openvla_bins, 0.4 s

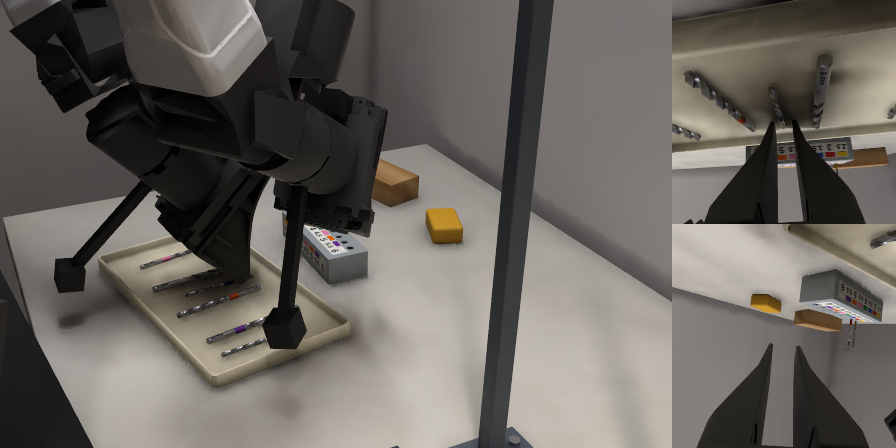R 15 3 741, 36 11 93, -92 -14 37, 17. L -95 43 815, 58 50 64, -52 -38 77, 13. Camera 417, 0 -90 -44

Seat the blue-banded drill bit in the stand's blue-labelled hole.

128 128 128 128 128 128 57 129 128 128 128 129 128 0
